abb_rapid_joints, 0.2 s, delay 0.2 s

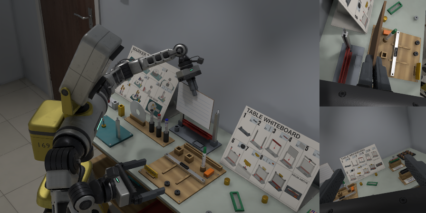R joints 12 39 52 139 -84 82 2, 345 -298 480, 81 58 -7, 57 -82 -10, 110. L joints 18 75 7 86 -80 89 -40, 441 473 304, 41 -41 -81, -65 -76 6, 4. Torso joints 443. Base. Camera 468 -1180 1310, -10 83 -55, 99 13 2
T_ROB_R: MoveAbsJ [12.3,38.8,52.3,139.1,-83.5,82.4,2.3], vmax, fine, tool0;
T_ROB_R: g_MoveTo 110.0;
T_ROB_L: MoveAbsJ [18.1,75.2,6.8,85.8,-80.2,89.4,-40.0], vmax, fine, tool0;
T_ROB_L: g_MoveTo 3.9;
Set_torso [442.7];
Set_base [0.0,0.0,0.0];

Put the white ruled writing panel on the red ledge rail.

T_ROB_R: MoveAbsJ [12.3,38.9,52.3,139.1,-83.5,82.5,2.3], vmax, fine, tool0;
T_ROB_L: MoveAbsJ [45.0,75.4,-8.6,71.9,-84.3,99.8,-46.8], vmax, fine, tool0;
T_ROB_L: g_MoveTo 0.0;
Set_base [-0.1,-0.1,0.0];
